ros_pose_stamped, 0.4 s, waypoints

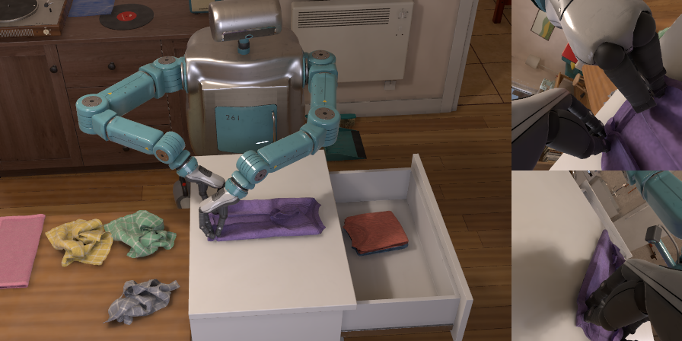R 527 -106 229, 27 3 -96, 13 99 7, 0, tips 14 37 125, 21 50 126, 5 49 125. L 624 -107 230, 26 -4 -96, -12 99 -7, 0, tips 14 -37 126, 21 -52 126, 6 -50 126. Base. Camera 1986 -30 1600, -76 2 -65, 5 100 -2
right_pose: {position: {x: 0.5272, y: -0.1056, z: 0.2291}, orientation: {x: 0.069, y: 0.988, z: 0.027, w: 0.134}}
right_gripper: {position: 0.0000}
right_thumb: {thumb_x: 0.0135, thumb_y: 0.0375, thumb_z: 0.1248}
right_index: {index_x: 0.0213, index_y: 0.0498, index_z: 0.1255}
right_middle: {middle_x: 0.0046, middle_y: 0.0486, middle_z: 0.1248}
left_pose: {position: {x: 0.6238, y: -0.1065, z: 0.2295}, orientation: {x: -0.067, y: 0.989, z: -0.027, w: 0.130}}
left_gripper: {position: 0.0000}
left_thumb: {thumb_x: 0.0144, thumb_y: -0.0368, thumb_z: 0.1256}
left_index: {index_x: 0.0212, index_y: -0.0519, index_z: 0.1261}
left_middle: {middle_x: 0.0061, middle_y: -0.0505, middle_z: 0.1263}
base: {forward: 0.0000, left: 0.0000, turn_left: 0.000}

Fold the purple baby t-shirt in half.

right_pose: {position: {x: 0.5270, y: -0.1048, z: 0.2313}, orientation: {x: 0.069, y: 0.988, z: 0.027, w: 0.133}}
right_thumb: {thumb_x: 0.0197, thumb_y: 0.0754, thumb_z: 0.1054}
right_index: {index_x: 0.0181, index_y: 0.0240, index_z: 0.1116}
right_middle: {middle_x: 0.0049, middle_y: 0.0378, middle_z: 0.1185}
left_pose: {position: {x: 0.6246, y: -0.1051, z: 0.2316}, orientation: {x: -0.066, y: 0.989, z: -0.026, w: 0.129}}
left_gripper: {position: 0.0003}
left_thumb: {thumb_x: 0.0198, thumb_y: -0.0770, thumb_z: 0.1046}
left_index: {index_x: 0.0180, index_y: -0.0251, index_z: 0.1122}
left_middle: {middle_x: 0.0047, middle_y: -0.0369, middle_z: 0.1185}
